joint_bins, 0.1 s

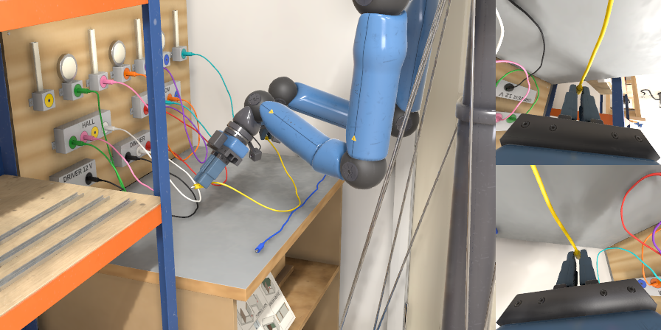R joints -23 -2 113 -43 -95 64, 487 -209 135, 43 -56 -71, 79 62 -1, 11. L joints -23 -2 113 -43 -95 65, 484 207 134, 43 56 -71, -79 62 0, 11. Torso joints 672. Base. Camera -216 1583 690, 37 -87 -32, -92 -39 -2

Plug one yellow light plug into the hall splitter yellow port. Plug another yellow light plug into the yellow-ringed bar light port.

127 130 128 129 130 122 0 129 130 129 131 131 122 0 128 128 128 128
